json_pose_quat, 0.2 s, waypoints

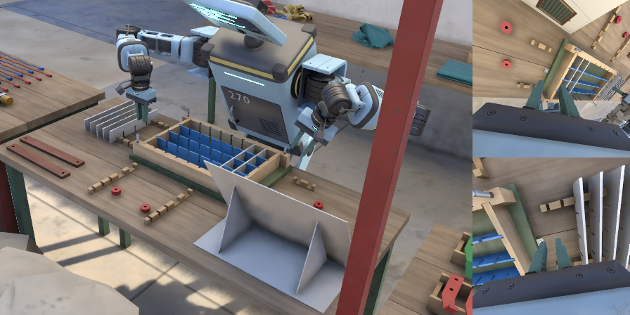R 354 -322 82, 0 1 -100, -1 -100 -1, 18. L 369 347 208, 0 -44 -90, 19 -88 43, 30. Base. Camera 1591 933 960, -72 -48 -51, -58 81 5
{"right": {"position": [0.354, -0.322, 0.082], "rotation": [0.005, -1.000, 0.004, 0.002], "gripper": 0.018}, "left": {"position": [0.369, 0.347, 0.208], "rotation": [0.222, 0.970, 0.095, -0.021], "gripper": 0.030}, "base": [0.000, 0.000, 0.000]}

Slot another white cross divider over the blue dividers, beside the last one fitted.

{"right": {"position": [0.354, -0.370, 0.080], "rotation": [0.001, -1.000, 0.005, 0.001]}, "left": {"position": [0.369, 0.348, 0.208]}}
